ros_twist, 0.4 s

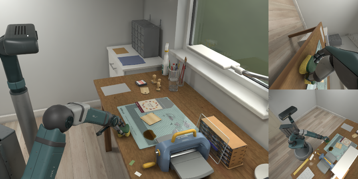R 23 667 27, 39 35 -85, -61 79 5, 50, tips 16 16 124, 20 81 125, 4 81 125. Camera 559 -225 851, -40 78 -47, 89 45 -1

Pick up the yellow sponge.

twist: {linear: {x: 0.000, y: 0.000, z: 0.000}, angular: {x: 0.00, y: 0.00, z: 0.00}}
gripper: {position: 0.041}
thumb: {thumb_x: -0.001, thumb_y: -0.013, thumb_z: 0.002}
index: {index_x: 0.001, index_y: 0.007, index_z: 0.001}
middle: {middle_x: 0.000, middle_y: 0.003, middle_z: 0.001}
